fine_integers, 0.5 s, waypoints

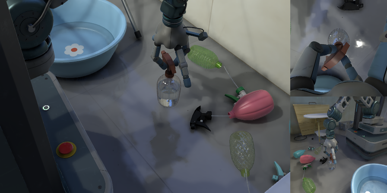R 148 -590 179, 0 0 -100, 11 99 0, 20, tips 0 -19 158, 124 0 138, 0 20 158, -125 0 138. Camera -624 -83 966, 62 -33 -72, -47 -88 0
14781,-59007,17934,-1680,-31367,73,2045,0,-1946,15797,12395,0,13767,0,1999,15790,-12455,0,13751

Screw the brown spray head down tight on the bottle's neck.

14775,-58998,17659,-1679,-31366,64,40,0,910,14056,11807,0,14275,0,-2079,12934,-11723,0,14388
